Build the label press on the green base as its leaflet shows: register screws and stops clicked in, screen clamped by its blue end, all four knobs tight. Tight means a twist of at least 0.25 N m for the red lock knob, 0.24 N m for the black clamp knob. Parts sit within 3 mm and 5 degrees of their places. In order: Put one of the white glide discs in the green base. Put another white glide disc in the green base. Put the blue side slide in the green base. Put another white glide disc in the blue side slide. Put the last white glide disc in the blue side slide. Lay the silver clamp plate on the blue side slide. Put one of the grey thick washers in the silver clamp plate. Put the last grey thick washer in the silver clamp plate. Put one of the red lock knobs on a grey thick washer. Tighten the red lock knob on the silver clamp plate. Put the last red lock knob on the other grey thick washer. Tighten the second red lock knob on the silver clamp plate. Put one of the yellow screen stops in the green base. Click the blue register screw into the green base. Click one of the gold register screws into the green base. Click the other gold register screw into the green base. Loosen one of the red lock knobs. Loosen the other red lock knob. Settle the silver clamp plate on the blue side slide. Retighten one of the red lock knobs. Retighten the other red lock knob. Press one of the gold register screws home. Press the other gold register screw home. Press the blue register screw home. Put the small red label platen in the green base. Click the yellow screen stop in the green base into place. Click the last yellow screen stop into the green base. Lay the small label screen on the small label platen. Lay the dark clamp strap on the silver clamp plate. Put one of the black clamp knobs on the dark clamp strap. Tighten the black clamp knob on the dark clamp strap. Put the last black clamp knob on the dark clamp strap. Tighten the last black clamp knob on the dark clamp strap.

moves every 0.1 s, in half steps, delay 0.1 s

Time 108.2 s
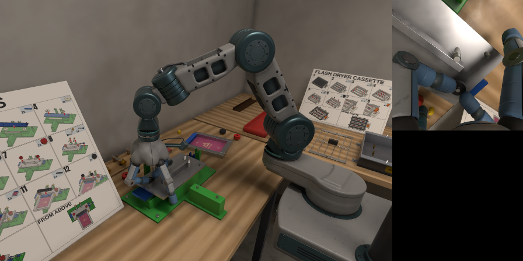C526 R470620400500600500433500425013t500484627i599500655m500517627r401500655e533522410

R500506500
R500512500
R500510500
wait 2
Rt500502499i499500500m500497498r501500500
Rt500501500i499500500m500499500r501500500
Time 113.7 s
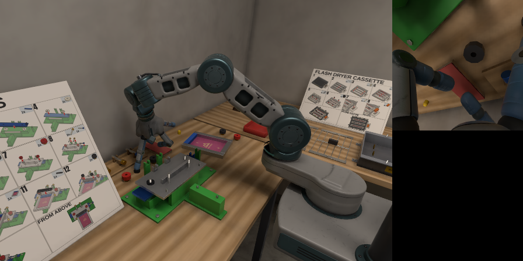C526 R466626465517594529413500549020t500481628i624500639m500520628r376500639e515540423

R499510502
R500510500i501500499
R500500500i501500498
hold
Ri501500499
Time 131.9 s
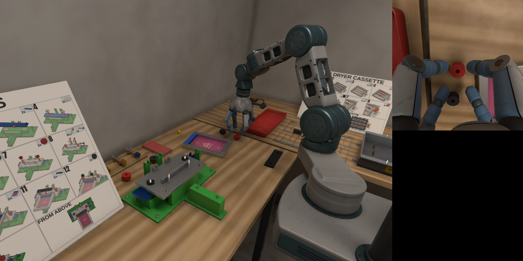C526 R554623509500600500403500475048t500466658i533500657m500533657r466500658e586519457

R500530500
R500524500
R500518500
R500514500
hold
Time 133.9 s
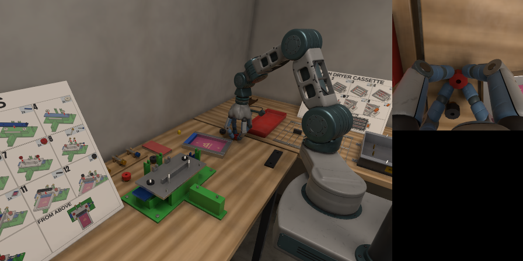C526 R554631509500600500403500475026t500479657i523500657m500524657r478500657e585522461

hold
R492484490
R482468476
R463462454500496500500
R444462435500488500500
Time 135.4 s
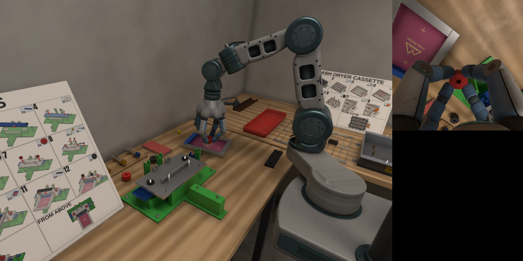C526 R515610460500600501452501412025t500480657i522500657m500523657r478500657e574513436

R429474414500462500500
R437476421500474500500
R449480439
R463486457
R481494478
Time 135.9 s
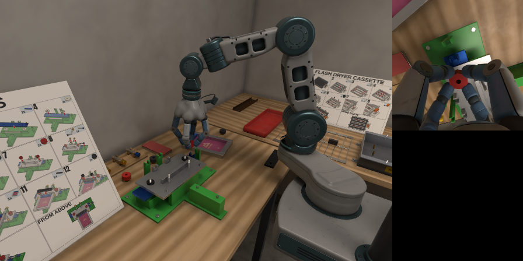C526 R497603438500600500480500402025t500480657i522500657m500523657r478500657e564514429

R494498491
R500500500
R502500501500498500500
hold
hold
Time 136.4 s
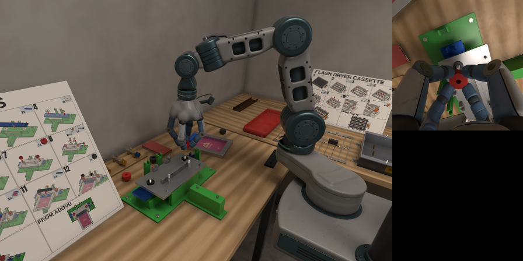C526 R495603435500600500480500402025t500480657i522500657m500523657r478500657e562514428

R500510500
R498520499
R498524499
R500520500
R500514500
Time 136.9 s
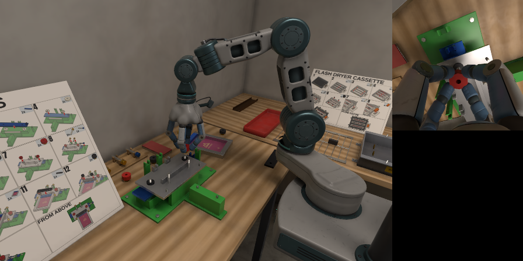C526 R494606435500600500481500402025t500480657i522500657m500523657r478500657e561514428

R500510500
hold
Rt500512495i482501491m500481491
hold
hold
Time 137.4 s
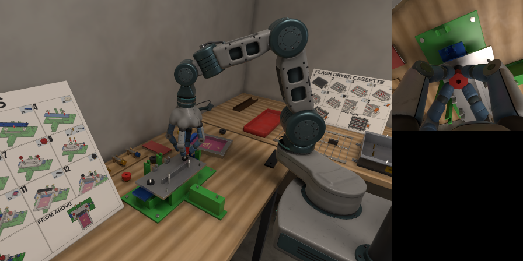C526 R494608435500600500481500402025t500480657i522500657m500523657r478500657e560515428

R500502500
R500506500
R502508501
R502510501
R500510500e500508507
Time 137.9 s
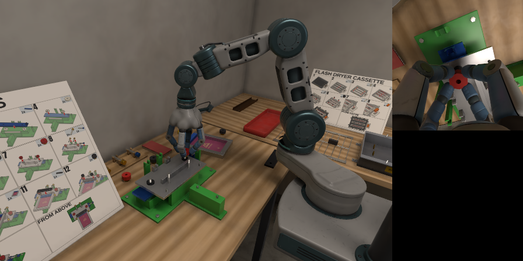C526 R494610435500600500481500402025t500480658i522500657m500523657r478500657e560515428

R500510500e501506506
R502500501
hold
hold
hold
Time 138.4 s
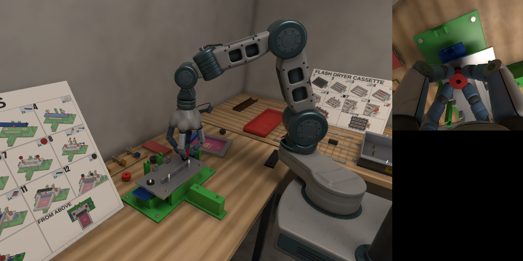C526 R494610435500600500481500402025t500480658i522500657m500523657r478500657e560516429

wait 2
R502500501500550500500
R502500501500598500500t500513494i480501489m500479489r519501490
R500500500500618500500i479501489m500478489r520501490
R499500502500618500500i479501489r520501490
R499500502500618500500i479501489r520501490
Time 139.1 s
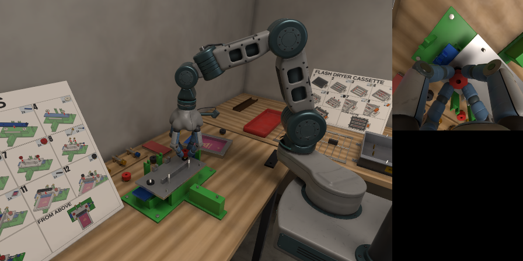C526 R495610435500600500431500428025t500480658i522500657m500523657r478500657e560515428

R499500502500618500500
R499500502500618500500
R499500502500618500500
R498500503500618500500
R498500503500618500500
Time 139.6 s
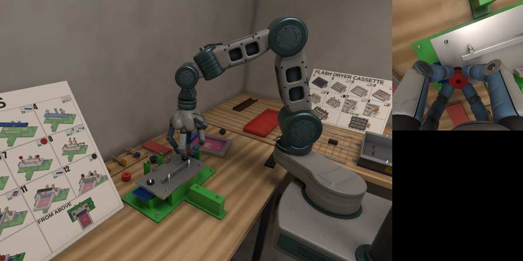C526 R495611435500600500404500528024t500480658i522500657m500523657r479500657e559514427

R498500503502618501500
R498500503502620501500
R498500506500620500500
R498500506500618500500
R498500506500618500500e497500498
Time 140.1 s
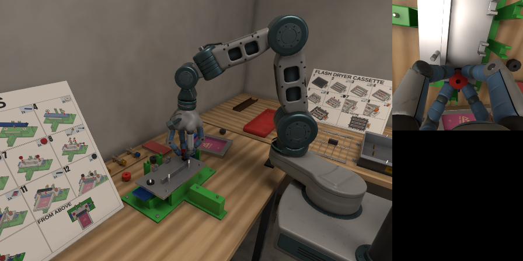C526 R495611435500600500480500598024t500479658i522500657m500523657r479500657e558513424

R500500504500620500500
R500500504500620500500
R501500506501618498500
R501500506503618499500
R501500506503610499500
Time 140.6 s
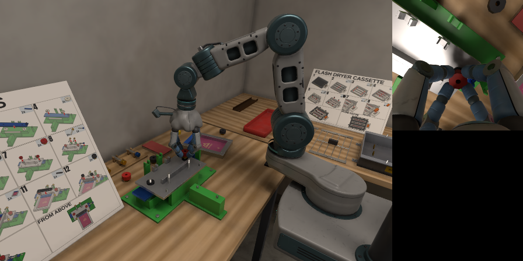C526 R494611435500600499578500563024t500479658i522500657m500523657r478500657e557512422

R501500506500570500500
R501500506500528500500
hold
R502500504
R500500500500500500500
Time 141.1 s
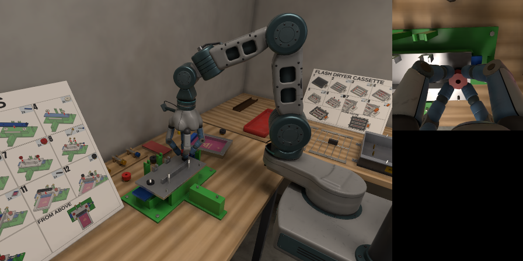C526 R494611435500600500599500514024t500479658i522500657m500523657r478500657e556512420

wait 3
Rt500512494i482501491m500482491r517501491
Rt500505498i492500497m500492497r507500497
Rt500499500i501500500m500501500r499500500
Rt500497500i503500500m500503500r497500500
Rt500495500i504500500m500504500r496500500
Rt500491500i508500500m500508500r492500500
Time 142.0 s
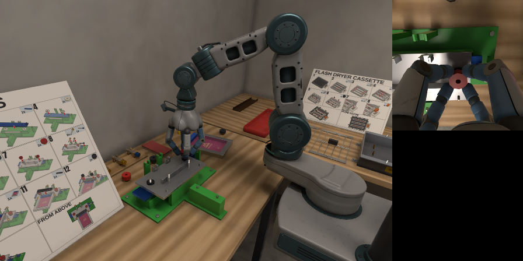C526 R494611435500600500599500514029t500477658i524500657m500525658r476500658e556512420

Ri505500500m500505500r495500500
Rt500496500m500502500
R500500500500496500500
R502500501500460500500t500501500
R502500501500416500500
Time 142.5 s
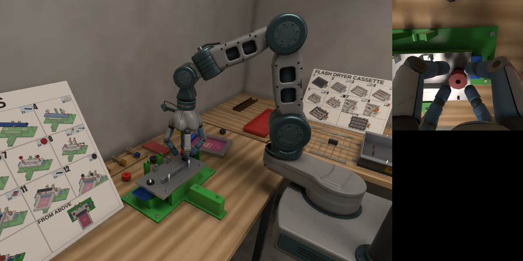C526 R494611435500600500599500515043t500469658i530500657m500531657r470500657e556512420

R502500501500392500500
R500500500500386500500
R500500500500384500500
R500500500500384500500
R502500501500384500500
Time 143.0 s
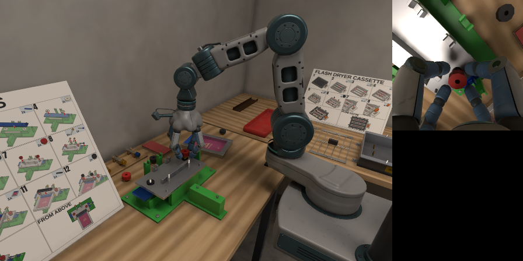C526 R494611435500600500547500588041t500470658i530500657m500530657r470500657e557512422

R502500501500386500500
R500500500498386499500
R500500500498384499500
R500500500500384500500t500499500
R500500500500386500500
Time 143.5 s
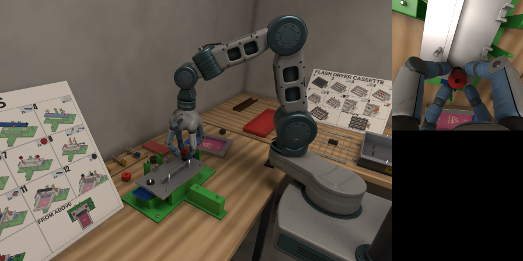C526 R494611435500600500445500584041t500471658i530500657m500530657r470500657e558513425

R500500500500386500500
R500500500500386500500
R500500500500386500500
R500500500500384500500
R500500500498384499500e504508512
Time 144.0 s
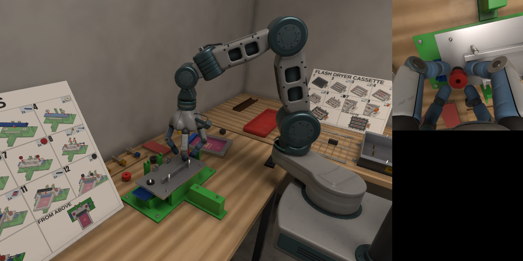C526 R495611435500600500400500493042t500470658i530500657m500530657r470500657e559514426

R500500500498386499500
R500500500500386500500
R498500499500384500500
R500500500500384500500
R502500501499386502500
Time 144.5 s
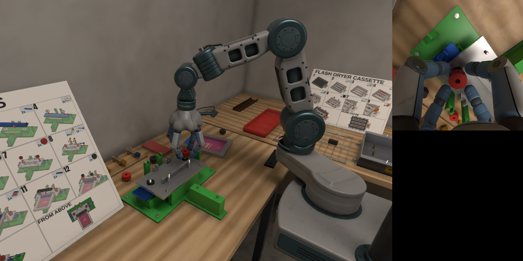C526 R494611435500600500459500409042t500470658i530500657m500530657r470500657e559515428

R500500500499386502500
R500500500500386500500
R500500500500384500500
R500500500500388500500t500504500i497500500m500497500r503500500
R500500500500424500500t500506500i496500500m500495500r505500500
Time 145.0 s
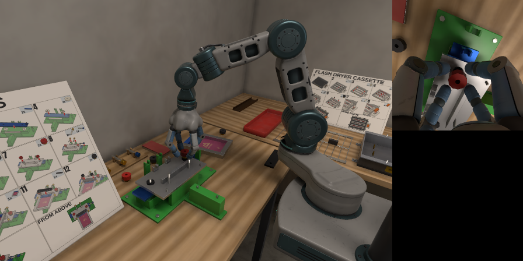C526 R494611435500600500560499420041t500470658i530500657m500530657r470500657e560516429

R500500500500468500500t500506500i495500500m500495500r505500500
Rt500506500i495500500m500495500r505500500
Rt500506500i495500500m500495500r505500500
Rt500506500i495500500m500495500r505500500
Rt500500499i498500500m500500499r500500499
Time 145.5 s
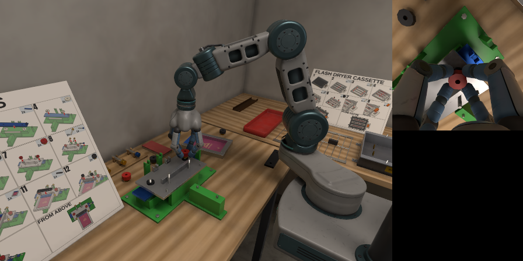C526 R494611435500600500584500445027t500478658i523500657m500524658r476500658e559516429

Rt500506497i493500497m500492497r508500497
Rt500512494i486500493m500484492r516500492
Rt500516492i479500489m500478489r522500489
R501498498500504500500
R501498498500540500500
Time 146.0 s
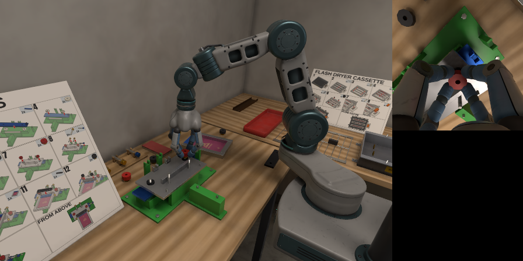C526 R494611435501600500583499445024t500479657i521500657m500522657r478500657e559516429

R501498498502584501500i481500490
R501498498502610501500
R500498500500618500500
R500498500500618500500
R500498500500618500500e502500501
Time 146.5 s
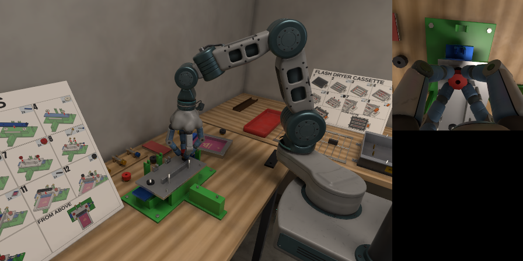C526 R494611435500600500514500401024t500479657i521500657m500522657r478500657e559515428

R500498500500618500500
R500498500500618500500
R498498499500618500500
R500498500500618500500
R500498500500618500500
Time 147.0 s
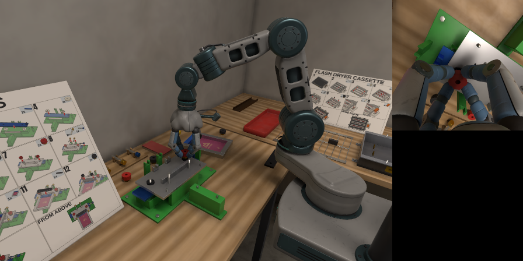C526 R495611435500600500419500442024t500479657i521500657m500522657r478500657e559514428

R497498501500620500500
R499498502500618500500
R499498502500618500500
R499498502500618500500
R499498502500618500500e498500499
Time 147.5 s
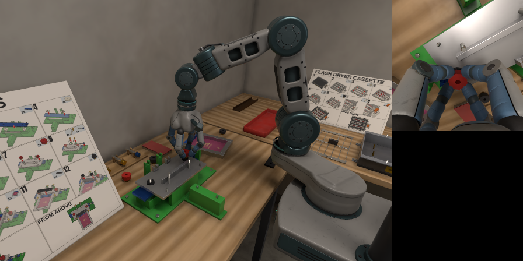C526 R495611435500600500411500546024t500479657i521500657m500522657r478500657e559513426

R499498502500618500500
R499498502500618500500
R499498502500620500500
R501498503500620500500
R501498503500618500500
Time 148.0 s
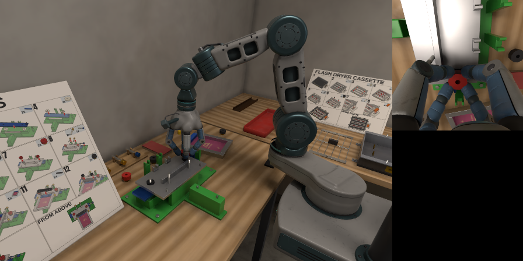C526 R494611435500600500500500600024t500479657i521500657m500522657r478500657e558513424

R501498503500618500500
R502498501500618500500
R502498501501618498500e497498493
R502498501501618498500
R502498501500614500500
